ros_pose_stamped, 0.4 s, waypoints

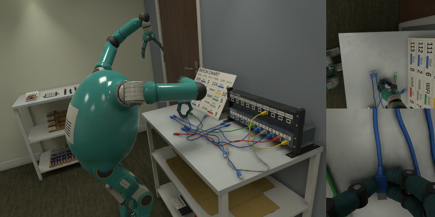R 497 -40 820, -2 3 -100, -92 39 3, 7, tips 0 -11 143, 12 13 146, -12 13 146. L 457 206 1234, 17 5 -98, 95 -27 15, 126, tips 0 75 145, 12 -74 147, -12 -74 147. Base. Camera -367 -1173 1413, 49 80 -35, 82 -56 -11
right_pose: {position: {x: 0.4971, y: -0.0400, z: 0.8196}, orientation: {x: -0.553, y: 0.833, z: 0.016, w: 0.000}}
right_gripper: {position: 0.0072}
right_thumb: {thumb_x: 0.0000, thumb_y: -0.0114, thumb_z: 0.1434}
right_index: {index_x: 0.0115, index_y: 0.0129, index_z: 0.1465}
right_middle: {middle_x: -0.0115, middle_y: 0.0130, middle_z: 0.1463}
left_pose: {position: {x: 0.4567, y: 0.2061, z: 1.2345}, orientation: {x: 0.794, y: 0.601, z: 0.086, w: 0.032}}
left_gripper: {position: 0.1261}
left_thumb: {thumb_x: 0.0000, thumb_y: 0.0751, thumb_z: 0.1454}
left_index: {index_x: 0.0115, index_y: -0.0740, index_z: 0.1466}
left_middle: {middle_x: -0.0115, middle_y: -0.0740, middle_z: 0.1466}
base: {forward: 0.0000, left: 0.0000, turn_left: 0.000}

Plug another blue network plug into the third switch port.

right_pose: {position: {x: 0.4971, y: -0.0402, z: 0.8195}, orientation: {x: -0.552, y: 0.834, z: 0.017, w: 0.000}}
right_gripper: {position: 0.0083}
right_thumb: {thumb_x: 0.0000, thumb_y: -0.0124, thumb_z: 0.1434}
right_index: {index_x: 0.0115, index_y: 0.0141, index_z: 0.1465}
right_middle: {middle_x: -0.0115, middle_y: 0.0141, middle_z: 0.1464}
left_pose: {position: {x: 0.4568, y: 0.2061, z: 1.2342}, orientation: {x: 0.794, y: 0.601, z: 0.086, w: 0.032}}
